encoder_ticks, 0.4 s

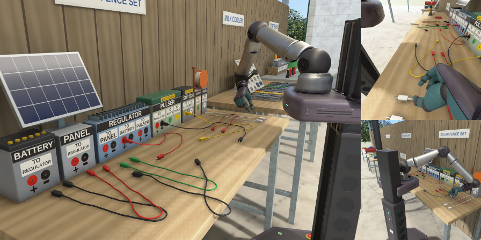R joints 54 69 -18 66 -151 -97 55, 263 -355 70, -49 30 -82, 52 86 0, 14, tips 15 26 125, 15 67 126, 6 43 74, -10 41 66, -22 39 59. Torso joints 743. Base. Camera 356 1156 425, 18 -94 -27, -98 -19 0
2661,2833,1842,2796,326,940,2676,14,15,26,125,15,67,126,6,43,74,-10,41,66,-22,39,59,743,0,0,2048

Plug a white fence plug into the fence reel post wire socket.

2597,2857,1765,2797,326,927,2575,14,15,26,125,15,67,126,6,43,74,-10,41,65,-21,39,59,743,0,0,2048
